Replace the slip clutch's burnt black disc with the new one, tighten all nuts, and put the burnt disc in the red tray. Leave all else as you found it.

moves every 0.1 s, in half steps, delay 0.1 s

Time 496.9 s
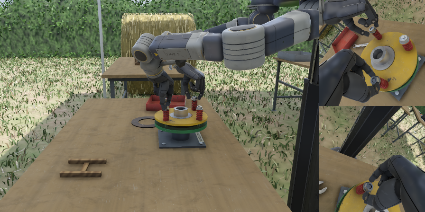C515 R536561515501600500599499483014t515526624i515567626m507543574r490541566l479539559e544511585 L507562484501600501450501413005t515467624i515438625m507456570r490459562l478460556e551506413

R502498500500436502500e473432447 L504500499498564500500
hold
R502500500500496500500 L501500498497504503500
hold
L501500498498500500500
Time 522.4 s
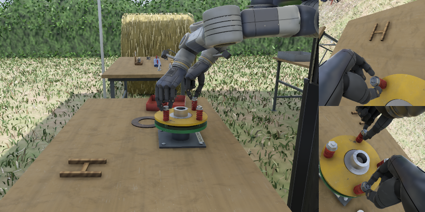C515 R535562517501600500404500472000t512535623i516557624m507545562r490543556l478542551e553501604 L507562485500600500568500573014t515474625i515432625m506457574r490460566l479461560e542495429

R508498484500528500500 L502498493
hold
R507500486500498500500
hold
hold
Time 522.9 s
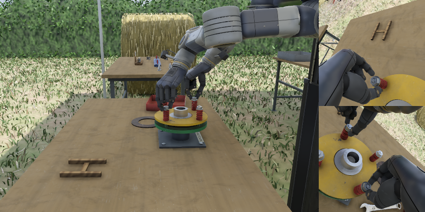C515 R535562517500600500400500494001t512535623i516558624m507545562r490543556l478542551e547507594 L507562484500600499568501574014t515474625i515432625m506457574r490460566l479461560e542496430

hold
hold
L503500495502500500500
hold
Rt512514495 L503498495
hold
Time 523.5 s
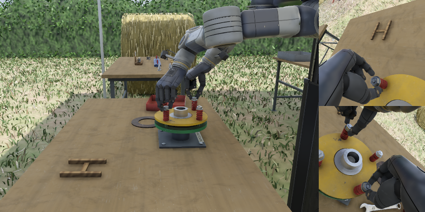C515 R535562517500600501400500494001t512535623i516558624m507545562r490543556l478542551e547507594 L507562484500600500568500574014t515474625i515432625m506457574r490460566l479461560e542496429

hold
Rt508509498i501493498 L503500495500490500500t500494500i500505500
Rt502502500i500498500 L503500495500484500500
R506500484498492499500t500499500i500501500 L501500496500494500500t500497500i500505500
R507500486500480498500t501498500i500502500 L501500494500514500500t500500499i500505500
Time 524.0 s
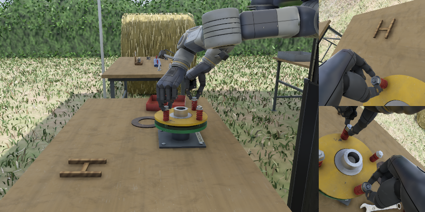C515 R535562516500600500400500493004t510534623i516560625m507545562r490543556l478542551e547507594 L507562484500600500563500578009t515471625i515436626m506457574r490460566l479461560e542496430

R504500491500450500500t502498499i500502499e526468549 L501500496500554500500t500494498i500503499e509476459
R503500495500420500500t502498499i500501499e545446575 L501500498500590502500t501486496i501507497m500500499r500499498l500500499
R504500501500408500500 L503498497500606502500t501479494i502512495m500500497r500500497l501500497
R504500501500408500500t501499500e538414553 L502500500500606500500t502481495i502513496r500500497e548470410
R500500500498424500500i500501500m500500502r500499501l500499501 L500502502500588500500t502489497i501508497m500500497r500500497l501499497
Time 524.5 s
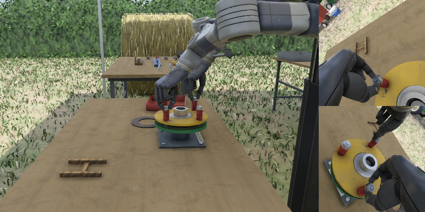C515 R536562515501600501423501436009t511530623i515563624m507545562r490543556l478542551e555497607 L507562483500600499598500520002t514465623i516441624m506457572r490460564l479461558e547491416

R498498500498442499500t501498501m500499502r500499502 L502502501502568500500i502510497m500500497r500500497
R500498502498450499500t502498501i500502501m500499505r500498503l501498503 L502502501502558500500t503489497i502512496m500500497r500500497l500500498e530480462
R500498500498452500500i500502501r500497503l501498503 L505502503502556500500i502513496m500500497r500500497l500500498
R500498500500454502500t502499501i500502501r500499505l501499505e497490495 L505502505501554498500t502487496i502514495m500500497l500500498e515466486
R500498500500456500500m500500502r500500504e504556517 L507504504501552498500e510456498
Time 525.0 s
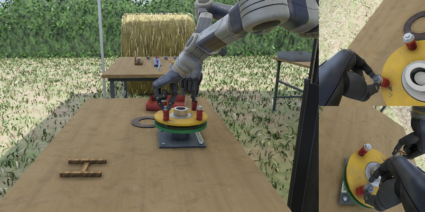C515 R536562515500600501467501406013t514527624i515566625m507544567r490540560l478539554e557475607 L507562483500600499591500459001t515464624i516440625m506456567r490460559l479460554e556484403

R504500501498456499500m499500502r500501503l500500503e510592524 L507504504501550498500t501487496m500500497r500499498l500499498e504476501
R504500501498456500500r500500502e508598515 L507504504500550498500e504482499
R504498501500456500500m500500502r500500502l500500501e502586501 L509504504500548500500
R504498501500458500500m500500502l501500501 L509504502502548500500m500499498r499499499l500499499e509556479
R504500499500458500500i499500500m500500502r500500501 L509504502501548498500e509596477
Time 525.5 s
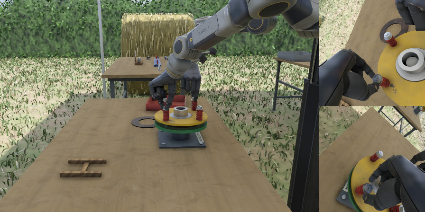C515 R536562515501600500507500400013t514527624i516567626m506543570r490540565l478539558e559495611 L506562483499600499562500422000t514463624i516440625m507456564r490459557l479459552e558477402

R503500497500458500500m500500502r500500501l500500501 L511504502501548496500e509602486
R502500500500452502500m500500502l500500501 L511504502499556496500t503488496i503516495r500498499e503606503
R502500501500438502500m500500502 L511502502500574498500e492614527
R502498500500424500500m500500502 L513504501499590496500e472586552
R501498498500414500500 L515504501499602496500e450538572
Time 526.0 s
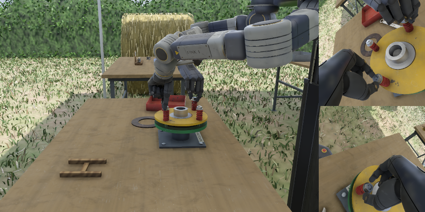C515 R536562515500600500555500416014t515527624i515567626m506543573r490540566l479539560e553501604 L505562484498600500510500400000t515462623i515438625m507455562r490457556l478458551e560503400

R503498497500416500500 L514506499499610496500e437502587
R504498499500446500500 L514506497497612497500e436486600
L515504494497604497500e441474603
L515504492497564497500e465478566
Le488494526
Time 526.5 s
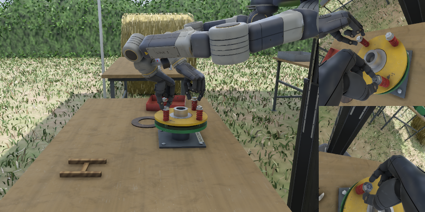C515 R536562515501600499588499452013t515527624i515567626m506543574r490540566l479539560e544501591 L506562485499600502425500434001t512463623i516440625m507455562r490457556l478458551e545504423

L509502487498504499500t507487496
L509504486498502499500
hold
R503500497500498500500t501505500i501495500 Lt507490497i502512496
R503500497500490500500i501494500 Lt502497499i500504499
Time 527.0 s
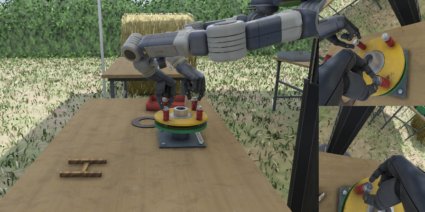C515 R536562515501600500588499452013t515527624i515567626m506543574r490540566l479539560e544501591 L506562485499600502422500438001t511464624i516440625m507455562r490457556l478458551e544503425

R503498495502484501500t500505500i500494500 Lt500501500i500499500
R501498494502480501500t500502499i500496499 L507504488497494497500t500502500i500498500
R501498496500482500500t500507498i501492497m500500499r500500499l500500499 L508504490497480497500t501503500i500498500
R501500498500494500500m500500497r500500497l500500497 L507504494498446499500t502504500i501498500
R502500500500514500500t500508498i501493498 L503502497498412500500t503507500i500496499m500501505r500502504l500500503e544516419
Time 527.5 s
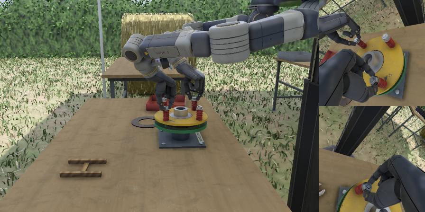C515 R536562514501600500594499465005t515531624i516560625m506543573r490540565l478539559e542501587 L507562484500600500430500429007t510467624i515435626m507455562r490457556l478458551e545504423

R502500500500550500500t500509498m500500497r500500497l501501497e523506544 L501500498500396500500t504507500m500501506r500501504l500501503
R502500500500582500500t500510498i501492498m500500497r500500497e539506569 L504500499500392498500t503504501i500498500m500500506r500502507l501502506
R502500501500590500500t501511497i501491497m500500497l501501498 L504498501501398498500m500500506r500501504l500501503
R502500501500586500500t502512496i501490497m500500497r500500497l500500498e547496565 L503496503502406500500i500501500m500500505r500500503l500500503e529442452
R504500499500574500500t504514496i502489497m500500497l500500498 L503498503500422500500i500502500m500501503r500500502l500500502e508396473
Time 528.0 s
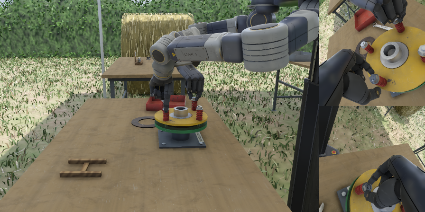C515 R535562515501600500557500418004t513532624i516559625m507543568r490540561l479540555e550502600 L507563483500600500517499401016t514474625i515429626m507457571r490459563l478460557e559505402

R504500499498558500500i502488496m500500497r500501498l500500498 L504500499500440500500i500503500m500500502r500500502e494392499
R504500499498548500500t505516495i502487496r500501498l500501498 L502498500502448501500r500500502
R504500499500544500500t505518494i502487495m500501498 L502498500502450501500r500500502l501500501
R504500499502544500500i502486495m500501498r500501498l500501499e510468514 L504500501500452500500i500502500
R504500499502546500500e504448507 L504498501500452500500l501501501e490470519
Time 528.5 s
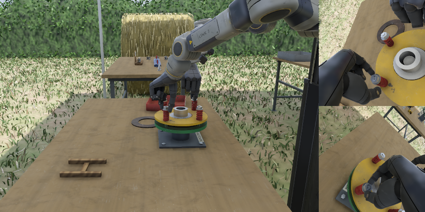C515 R535562515501600500508500400005t513532624i516558625m507544564r490541557l478541552e558498610 L507563483500600499566500425015t514474625i515431626m507457574r490459566l479460559e559480401

R504502499500546500500 L504498501502450500500
R506502499500546502500r499501499l500500499 L502498500502450500500i499502500
R506500499502546500500e497466497 L500498500500450500500i499502499
R508502498502550500500e504526507 L500498500500444500500
R507502496502558500500t507517495m500501499 L502500500500436500500
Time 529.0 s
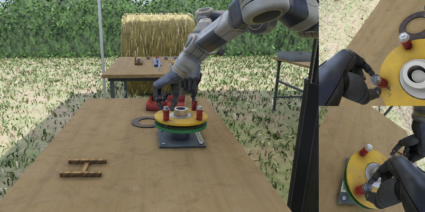C515 R535562515501600500464501407004t512532624i516559625m507545563r490543556l478542551e559485611 L507563484501600500593499463014t514474625i515433625m507457574r490459566l479461560e556480404

R505502497500562500500e504582499 L504498501500434500500i500499500e469524541
R505502497500572502500 L502498500500422500500
R505500497502586501500t509518494 L502500500500408500500e454526575
R505500495502596500500 L503500497498400500500
R504500493500600500500e446572404 L501500498498396500500e462532590
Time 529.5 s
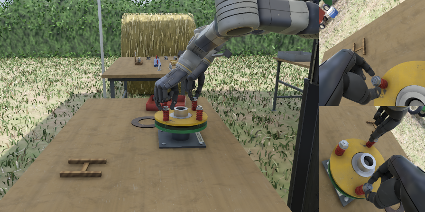C515 R535562515501600500412501452005t512533624i516559625m507546563r490543556l478542551e559506609 L507563484500600501593500537014t514474625i515433625m507457574r490459566l479461560e547487417

R504500493500574502500 L503500497500422498500
R504500493502532501500 L505500497500466498500
hold
R504500493502502500500 L503500497500500500500
L501500498
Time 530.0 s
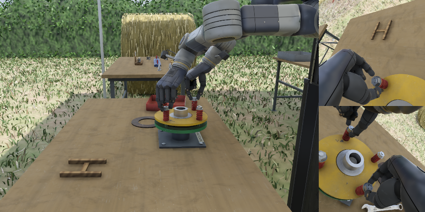C515 R536562515500600499400500493005t513533624i516560625m507546563r490543556l478542551e551516595 L507562484500600500568500574014t514474625i515433625m507457574r490459566l479461560e541492430

Rt509517494
R502500493502498500500
hold
L501498498
hold
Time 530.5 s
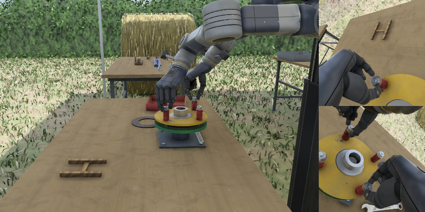C515 R536562516500600500400500493005t515533624i516560625m507546563r490543556l478542551e551517595 L507562484500600500568500574014t514474625i515433625m507457574r490459566l479461560e541492430

hold
Rt506516495i502486495 L501500498500498500500t501498500
Rt503508498i501493498 L504500499500486500500t501494500i500504501
Rt500499500i500501500 L504498499500478500500
R502500493500492500500t500498500i500502500 L502498500500488500500t500494500i500506500
R502502493502480500500t501498500i500503500 L501500498500512502500t500500499i501508499
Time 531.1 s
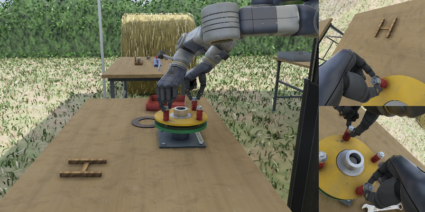C515 R536562515500600499400500492007t515531624i515561626m507546563r490543556l478542551e551517594 L507562484500600500560500580009t515470625i515436626m507457574r490459566l479461560e541493432

R501502498502446500500t501497500i500503500e525464554 L501500498500550502500t500495499i501506499e509480463
R502500500502414500500t500496500i499506500m500499503r500499502l501499502 L501500498500580500500t501490497i501509497m500500498r500500498l500500498
R503500503500404500500t500496500i500504500r500499504l500499503e546424579 L504500499500588500500t501488497i501507497m500500497r500500497e526470428
R501500504500408500500t500498500i500502500m500499507r501497505l501498506 L504500501500584500500i501507498m500500497r500500497l500500498
R500498502498418500500m500500503r500499506l500499504e515410529 L502502501502574500500t500491498m500500497r500500497l500499498e532478439
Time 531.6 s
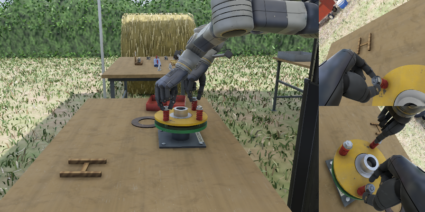C515 R536562514501600501426502433015t515526624i515567626m507544565r490541559l478540553e558505609 L507562484500600499594500533006t516468624i515439625m507456572r490459564l479461558e545488421

R498498500498432500500m500498505 L502502500502562500500i501509498
R496498501498440500500m499499504r500501503l500500502 L502502500502554500500i501508498l500499498
R498498500500442500500m499499504r500500502 L502502501500552500500
R500498500500442500500r500500502l501500502e489494488 L504502501500554500500e525480467
R502500500500440500500m500501502 L504502501501556498500
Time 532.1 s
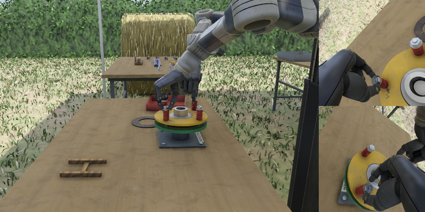C515 R535562515500600501478501402014t515526624i515567626m506543572r490540565l478539558e559487611 L507562484499600499597501476005t515468624i515439626m507456570r490459562l478460555e553484407

R502498500498438499500l501500501 L504504501501558498500t501491498i502510497m500500499r500499499e517464486
R504498499498440499500 L504504501500554498500t501490497i502512496m500500498r500499498e507452504
R504498501498446500500 L504504501500548498500
R504500501500450500500e477522473 L504502501501544498500t501488497i502514496m500500498r500499498l500500498
R502500500500450500500 L504502499501542498500t502487496i503515495m500500498l500499498
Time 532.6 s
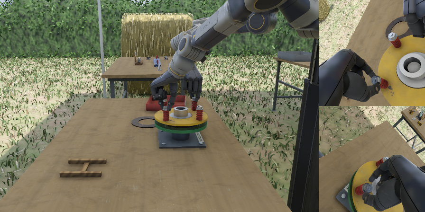C515 R536562515501600500532499405014t515526624i515567626m506544574r490541566l479539559e556497608 L507562484500600500573500432005t515467624i515439625m507456568r490459560l478460555e557473405

R501498498500450500500 L504504499500546500500t503486496i503516495m500499498r500499498e510580467
R502498500500444500500 L506504501500554500500t502484495i503517494m500499498l500499499e514626464
R502500500500436502500 L506502501500560498500t502483494i502518494m500499498r499500498l500500499e512636483
R502500500500430502500e460498438 L506502501500566498500e504626507
R500500500500416500500 L506504499499578496500t502483494m500500498r500499499l500500499
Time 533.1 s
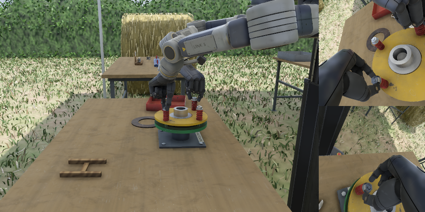C515 R536562514500600500577499436014t515526624i515567626m506544574r490541566l479539559e548500597 L507562484499600500532500405004t515466624i515439626m507455565r490458557l478459552e560494398

R502500500500402500500e454488406 L506504499497592497500
R504500499500396500500 L506504499498598499500
R502498500500402500500e470484413 L508504498500600498500
R502498500500440500500 L508504498500600498500
R502498501502480501500 L507504496498592499500e447478595
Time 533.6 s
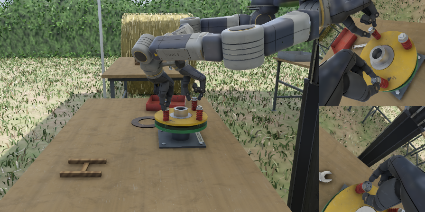C515 R536562514501600500598499519014t515526624i515567626m506544574r490541566l479539559e538497575 L507562484499600501448501415004t514466624i515439626m507455563r490457557l478459552e551506413

L506502499495558497500e470476565
hold
R503500497
hold
Rt500504500i500496500 Lt503487496i502514495r500500499
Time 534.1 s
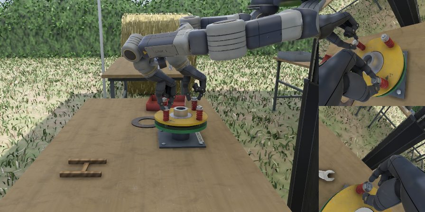C515 R536562515501600501597499523014t515526624i515567626m506544574r490541566l479539559e537495573 L507562485500600501422500438004t514467624i515440626m507455563r490457557l478459552e544503426

R502498500500502500500i500495500 Lt502496499i501505499
R502498501498504500500t500504500i500494500 Lt500501500i500499500r500500501
R502498501498510500500t500504500i500498500 L505502495498494500500t501502500i500498500r500500501
R502498500500520500500 L505504495498480500500t501503500i500497500
R502500500502552500500t500504500i500500499 L503504497498444499500t501504500i500496500e527512448
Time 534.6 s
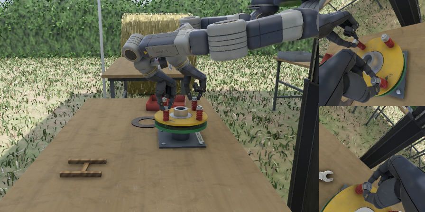C515 R536562515501600500599500517007t515531624i515563626m506544574r490541566l479539559e537496574 L507562484499600501424500435008t514469624i515437626m507455563r490457557l478459552e544503425

R502502500500586500500t500504500 L503502497500410498500t500505500i500495499m500502503r500501502l500500501e546514417
R502500500500602500500t501504499i501493498 L504498499500394500500t500503500i500496499m500503505r500502506l501502505
R504500501500604500500t502505498i501490498m500500498r500500499l500500499e545512590 L504498501500392500500m499501509r500501504l501502505e556498418
R505500503500596500500t502506498i501492498r500500498 L504496501502400500500m499500506r499499504l500501502
R505500505500588500500t503508498m500500497r500500497l500500498e547498573 L502496501502410500500i500501500r500500502l500500502e528436456
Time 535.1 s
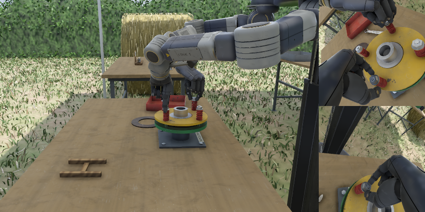C515 R535562514501600500578500438004t513532624i516559625m506544573r490541565l479539559e545499592 L507563484500600499500499400014t515474624i515430625m506458570r490458562l478461556e556504405

R505500503500576500500t504510497i501494498 L503498503500424500500i500502500m500500502r500500502e504394481
R507500502500558500500t505511497i501493498m500500498r500500498l500500498 L502498501500440500500e495390503
R507500502500544500500t505512497i501492498m500500498 L503498503502452500500m500499502r500501501l501500502e489406521
R509498502500540500500t506513496i501491497r500501498 L502498501502458500500r500501501
R508500500500540500500t506515496i502489497m500500498l501501499 L504498499500458502500r500501501
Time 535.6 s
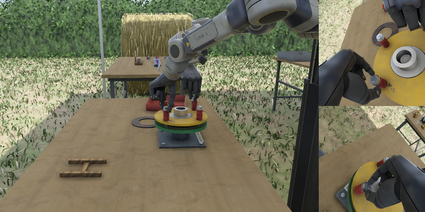C515 R535562515501600500530500404003t512533624i516558625m506544570r490541562l478539556e555497606 L507563484501600500557499418014t514474624i515432625m506457573r490459565l479461559e558480401

R510500500500540500500t506516495i502488496e514474517 L504498501500456500500r500501501l500500501e487454532
R511500502500542500500t507517495i502488496r500500499e508450508 L505498503502456500500e492492510
R510500500502544500500t507518494i502486495m500500499l500500499e503438503 L504498501500454500500
R510500498502544500500t508518494i502485494r500500499e499438496 L502498500500454500500
R510500498500544500500t509519493i503484493m500500499 L500498500500454502500
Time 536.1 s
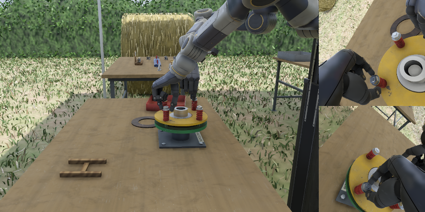C515 R535562515501600500488500401002t511534624i516558625m506544568r490541560l479540555e558486610 L507563484501600500585499448014t514474624i515432625m506457574r490460566l479461560e556471407

R512500499500544500500t509521492i503483493m500500499r500501499l500500499e494454483 L502498500500452502500
R514500497502544500500e498500499 L504498499500450500500
R513500495502546500500t509522491i503481492m500500498r500500499e503558514 L504498499500450500500
R513500495500548500500t510523491e507592519 L504498499500452500500
R513500495500554500500t511524491i504480491r500500499l500501499e500592502 L502498501500444500500
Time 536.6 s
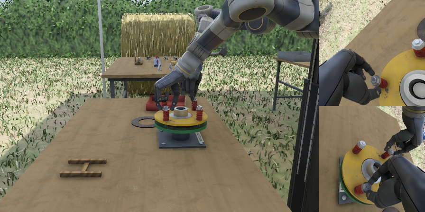C515 R535562515501600500447501415001t510535623i516558625m506544566r490542559l478540554e559483610 L507563484500600500600500492014t515474624i515432625m506457574r490460566l479461560e551478410

R513500493502572500500t511524490i504478490m500500499 L502500500500424500500e462522565
R512500491500590500500 L503500497500408500500
R512500489500600500500t512525489i503476488m500500499r499501499 L503498495500398500500e463536583
R512498489500594500500t509526489i502474487l501500499 L505500497498404499500
R512498489502556501500 L505500497498444499500
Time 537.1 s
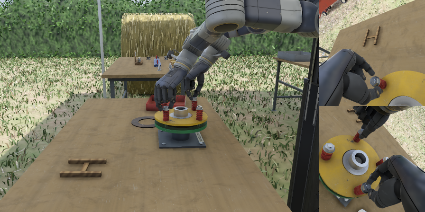C515 R535562516501600499403501477000t507539622i518557624m506544565r490542558l478541553e553506603 L507562485500600500575500566014t515474624i515432625m506457574r490460566l479461560e542485427

Rt512523490i504473486m500500499r500500499l500500499 L505500495500482500500
R514500490502500500500t510513494i504473486
Rt509511495i505474486m500500499r500500499
Ri505474486m500500499r500501499
Rt509512494l500501499
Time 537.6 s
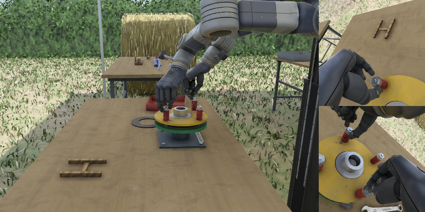C515 R534562515500600500400500494000t509554616i517552624m506545564r490543557l478541552e549511594 L507563484500600500563500577014t515474624i515432625m506457574r490460566l479461560e541488433

Ri505473485m500500499 L505498503
L505496505
hold
hold
L504498499500510500500t501499500i500501500e501490498
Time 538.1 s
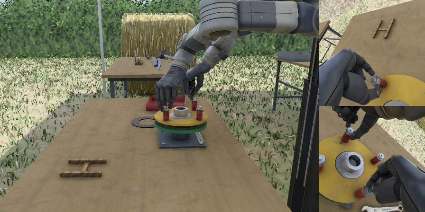C515 R534562515500600499400500494000t509554616i518552624m506546563r490543556l478542551e549511594 L507563485500600500564500577014t515474624i515432625m506457574r490460566l479461560e541488433

Rt509507497i504478488m500499501r500499501l501499501 L504498499500518500500t501495500i500504500
R516502500501492498500t506492504i500495497m500500503r500499502l501497503 L504496499500518500500t500495500
R516502500501478498500t503477507i498511501m500499505r500496506l501498507 L504498499500524500500t500496500i500505500
R515502501501442498500t503473507i498515501m500498509r500498507l501498507e531464558 L504498501500556502500t500496500i500505500e512484456
R514504499501410498500t504469508e547436583 L504498499500588502500t499500500i500501500e528472429
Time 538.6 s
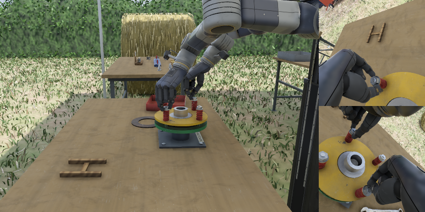C515 R534561515500600500402500481000t508552616i516557624m506545568r490540561l478539556e550511596 L507563485500600500578500562008t515469624i515435626m506457574r490460566l479461560e541486430

R516506498501402498500t505466509r500501503e547424575 L504500499500598500500t500494498i501507498l500500499
R516510498501406498500t508465508m500500502r500500502l500500501e532416548 L503500497502594500500t500494498m500500498r500500498l500500498
R508508498500418500500t514473504r500500502 L503500497502580500500t500493498i501508498m500500497r500500497l501500497
R500500498498436500500t505500500e500404498 L503500497502564500500m500500497e531482458
R498498500498448500500t500510500 L502500500502554500500i501508498m500500497r500499498l500499498
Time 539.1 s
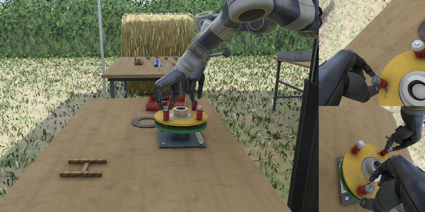C515 R536562515501600501447502415028t518513625i515568625m507543574r490540566l478539559e559490611 L507562484500600500599500484004t516466624i515437625m506456572r490460563l479461557e551479411

R499498502498450500500t497512499 L502502501500550500500i501509498r500499498
R500498502498452500500t498507499e497492495 L504502501500548500500t500493498i502510497m500500498r500499498l500499498e512474491
R502498500498458500500 L506502501501544498500t500492498i502510497m500500498r500499498e507462504
R504500499500462500500 L504502501501540498500t500491497i502512496m500500497r500499498l500500498e502454518
R504500499500462500500 L504502501500538500500t501490497i502513496r499499498
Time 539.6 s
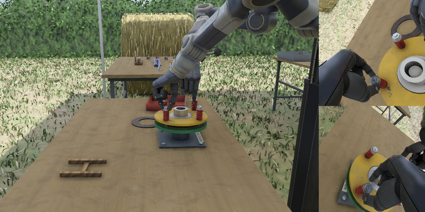C515 R536562515501600500487500401015t515526624i515568625m507543574r490540566l478539559e558481609 L507562484500600500581500442004t515466624i516438625m506456568r490459560l479459555e556471407

R502498500500462500500 L504502501500536500500t501489497i502514496m500500498l500500498
R502498500500462500500e490534492 L502502501500536500500t501488496i502515495m500499498r500500498e506542472
R504498499500458500500 L504502501500542500500t501486496m500499498l500499499e512596448
R503500497500450500500 L504502499500550498500t502484495i503515495m500499498r500499498l500499499e518626446
R501500498500446500500 L504502499500556498500
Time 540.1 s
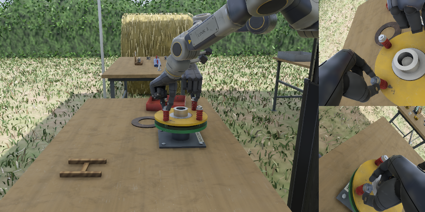C515 R536562515501600500526500403015t515526624i515568625m507543574r490540566l478539559e556492608 L507562484499600500554500416004t515466624i516439625m506455565r490458558l478459552e557476403

R500500500500446500500e471518464 L504502501500558498500e506614492
R500500502500432500500 L504502501500572498500e492610518
R502500501500414500500 L504502501500592498500
R502500501500402500500e451506417 L504504501500604498500
R500500502500396500500e453494409 L506504501500608498500
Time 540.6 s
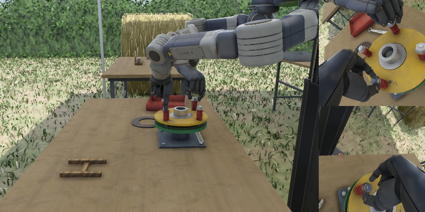C515 R536562515501600500581499441015t515526624i515568625m507543574r490540566l478539559e547498596 L507562484500600500486500401004t516466624i516440625m507455564r490457557l478458552e556503404

R502498500500394500500e457488401 L506502501500580500500
R502498500500394500500 L506502501498536500500
R504498499500422502500e479486431 L506502499498510499500
R504498499500466502500
hold
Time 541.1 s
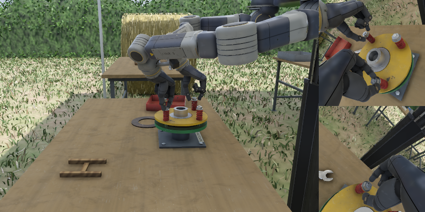C515 R536562514500600500597500522015t515526624i515568625m507543574r490540566l478539559e537495573 L507562485500600501443501418004t516467624i517441625m507455564r490457557l478458552e548504417

L504502501
hold
hold
R502500501
R503500503
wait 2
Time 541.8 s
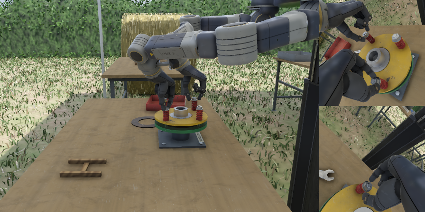C515 R536562515500600500597500523015t515526624i515568625m507543574r490540566l478539559e537494573 L507562485500600501443501418004t515467624i517441625m507455564r490457557l478458552e548504417

R502500501500502500500t500499500i500501500 Li501513495m500500499r500500499l500500499
R502500501500512500500t500503500i500497500 Lt501492498i500506498
R502498501500524500500 Lt500501500i501500500m500500501r500500501l500500501
R502498501500530500500t500504500i500497500 L504502501498494500500t500502500i501499500m500500501r500500501l500500501
R502500501500532500500t500503500i500496500 L504502499498480500500t500503500i500497500
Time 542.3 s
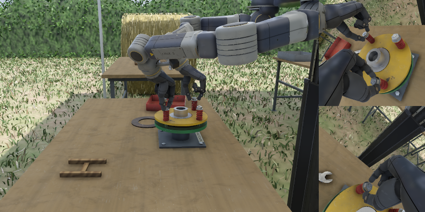C515 R536562515501600500599499511012t515528624i515566625m507543574r490540566l478539559e537495575 L507562485500600501443501418006t515469624i517440625m507455564r490457557l478458552e548504417

R502498501500532500500t500503500 L504502499498446500500t500503500i500496500e528504456
R502498501500530500500t499503500i500496500 L501502498498414500500t500504500i499494500m500500502r500500502l501501502e544494434
R502500500500530500500t499503500i500496500 L503500497500400500500i499495500m500501506r500502504l501501503
R502500500500528500500t500501500i500501500 L504498499502400500500i499497500m500502508r500500504l501502505e543464440
R502500501500520500500t501505499i501495499m500500499r500500499 L502496501502416500500r500502505
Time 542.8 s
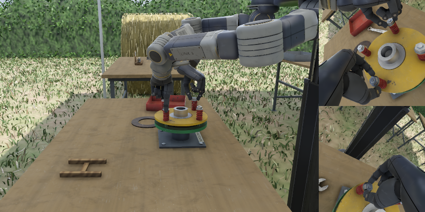C515 R536562515501600500598499481006t515531624i515562626m507543574r490540566l478539559e540497582 L507563484500600500507500400014t515474624i516433625m507456568r490458560l478460554e557503404

R502500501500512500500t501506498i501494498m500500497r500500497l501501498 L500498502500432500500m500501503r500501505l501501504e508438484
R502500501500510500500t501508498i501492498 L500500502500438500500m500500502l500500502
R500500502500520500500t501509498i501492498m500500497r500500497l501500497e506496517 L502498501500440500500l500500502e495450503
R502500501500538502500t501510497i501491497m500500497r500500497l500500498 L505498503500442500500m500499502e497490503
R502500501500552502500t502511497i502489497m500500497r500500497l500500498e510498522 L505500503500444500500e500538500
